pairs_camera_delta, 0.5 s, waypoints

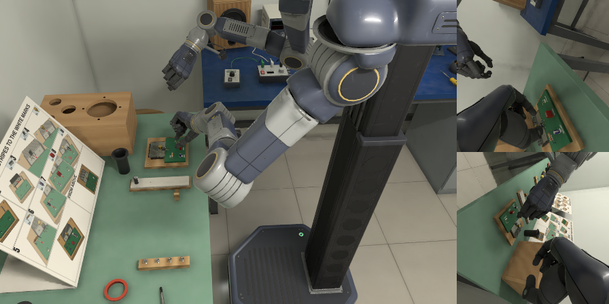R -199 -224 1255, -69 52 51, -1 69 -72, 9, tips 18 30 107, 18 64 108, 7 43 74, -10 40 66, -22 39 60. L -158 -36 1186, -62 62 49, 15 70 -70, 10, tips 15 -29 124, 15 -65 126, 6 -44 75, -10 -40 66, -22 -39 59. Base. Camera 855, 1 -72 -69

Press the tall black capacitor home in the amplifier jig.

R: position x=+0 y=+0 z=+0 thumb thumb_x=+0 thumb_y=+0 thumb_z=+0 index index_x=+0 index_y=+0 index_z=+0 middle middle_x=+0 middle_y=+0 middle_z=+0 ring ring_x=+0 ring_y=+0 ring_z=-1 little little_x=+0 little_y=+0 little_z=+0 | L: position x=-104 y=+84 z=-98 rotation rx=+0.7 ry=-8.6 rz=-7.7 grip=-1 thumb thumb_x=+0 thumb_y=+0 thumb_z=+0 index index_x=+0 index_y=+0 index_z=-1 middle middle_x=+0 middle_y=+0 middle_z=+0 ring ring_x=+0 ring_y=-1 ring_z=+0 little little_x=+0 little_y=+0 little_z=+0 | base forward=+0 left=+0 turn_left=+0.0
